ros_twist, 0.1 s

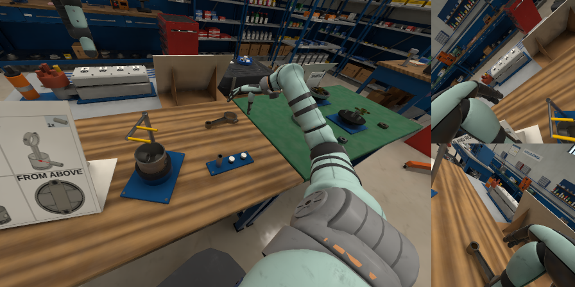R 504 -479 144, 12 22 -97, 92 35 19, 81, tips 13 -10 103, 18 89 104, 3 90 105. L 464 -58 397, 0 0 -100, -100 0 0, 81, tips 13 10 103, 18 -89 104, 3 -90 105. Base. Camera 159 -55 463, 50 -47 -72, -59 -80 11

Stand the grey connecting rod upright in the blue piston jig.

right_twist: {linear: {x: 0.155, y: -0.101, z: -0.134}, angular: {x: -0.31, y: 0.20, z: 0.41}}
right_gripper: {position: 0.081}
right_thumb: {thumb_x: 0.000, thumb_y: 0.000, thumb_z: 0.000}
right_index: {index_x: 0.000, index_y: 0.000, index_z: 0.000}
right_middle: {middle_x: 0.000, middle_y: 0.000, middle_z: 0.000}
left_twist: {linear: {x: 0.003, y: 0.001, z: -0.001}, angular: {x: 0.00, y: 0.00, z: 0.00}}
left_gripper: {position: 0.081}
left_thumb: {thumb_x: 0.000, thumb_y: 0.000, thumb_z: 0.000}
left_index: {index_x: 0.000, index_y: 0.000, index_z: 0.000}
left_middle: {middle_x: 0.000, middle_y: 0.000, middle_z: 0.000}
cmd_vel: {linear: {x: 0.000, y: 0.000}, angular: {z: 0.00}}
